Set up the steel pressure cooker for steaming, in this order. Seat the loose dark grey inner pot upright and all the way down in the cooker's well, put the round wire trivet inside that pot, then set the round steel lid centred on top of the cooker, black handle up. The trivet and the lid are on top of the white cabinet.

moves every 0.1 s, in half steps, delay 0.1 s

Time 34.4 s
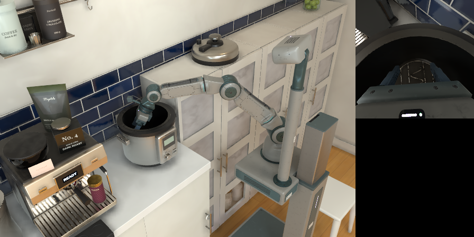C534 R431743591447585496492500600082e551695601

R504386504498502523500
R513392512499502521500
R534412534499506516500
R554432559500510508500
R565446574500510506500
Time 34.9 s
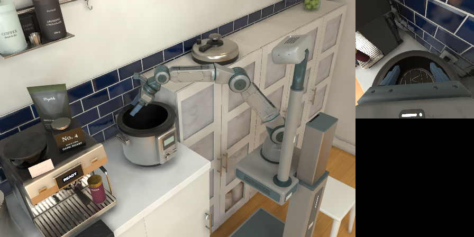C534 R435715594432573496495500600082e562686602

R569452575500510503500
R569456575500512503500
R572456575500512503500
R572458575501512501500
R572460578500512500500
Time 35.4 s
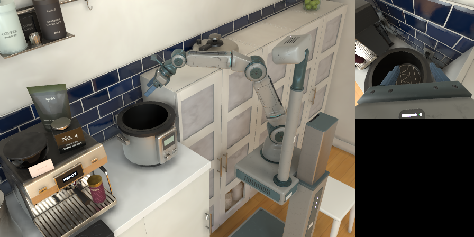C534 R453701615429570503505500600082e581676607

R569460578499512501500
R571460577500510503500
R573462577501510501500
R572464578501512501500
R572464578500512503500
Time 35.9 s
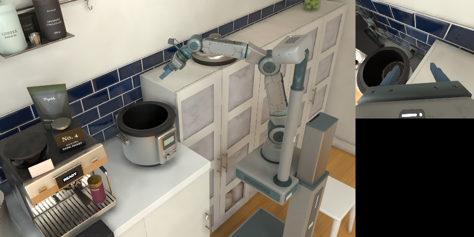C534 R472690636428569511515500599082e597671609

R572464578500512503513
R574464579501512501500
R572466578501512501504
R572468578503512503500
R574468579503512503500
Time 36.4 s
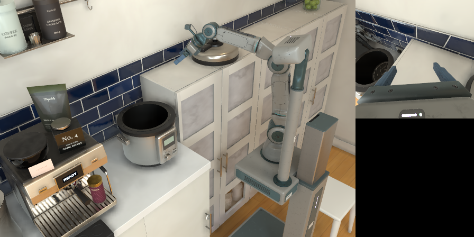C534 R491681657428567519526500597100e609669609

R574470579500512503500
R574470579500512503500
R575474581501512501500
R575478581501512501500
R577482582500512503500
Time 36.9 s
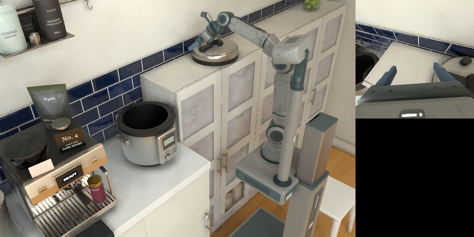C534 R511673679429565528536499593100e614669609

R577484582500512503500
R577488582503512503500
R575494581503512503500
R574498579500512503500
R572502575500510503500
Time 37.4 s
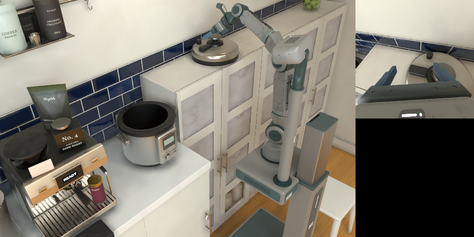C534 R531669701431563536546499589100e613669611

R556506560500508503500
R537504540501506501500
R518502519500504500500
R507500507
hold
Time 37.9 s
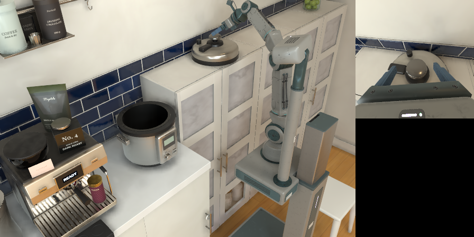C534 R544670715432561541551500586100e611670615

hold
hold
hold
hold
R490514507
R478530515
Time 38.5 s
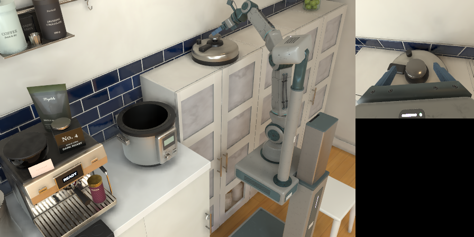C534 R544670715433562541552500586100e611670616

R472544518
R474546517
R482540513
R489530509
R496516504
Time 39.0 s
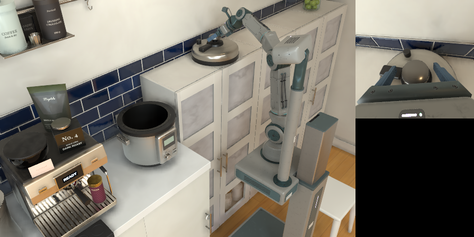C534 R538681720433562541552500586100e609670617

R500504500
hold
hold
R500500500500500500460
R500500500500500500460
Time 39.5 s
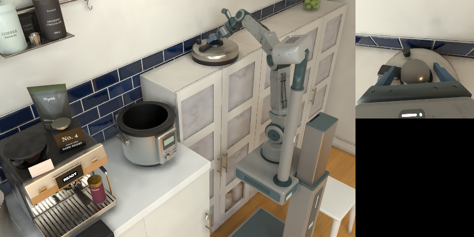C534 R538682720433562541552500586100e609670617

R500500500500500500460
R500500500500500500490
R500500500500500500490
R500500500500500500490
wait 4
R500478500
R500456500
R501442499
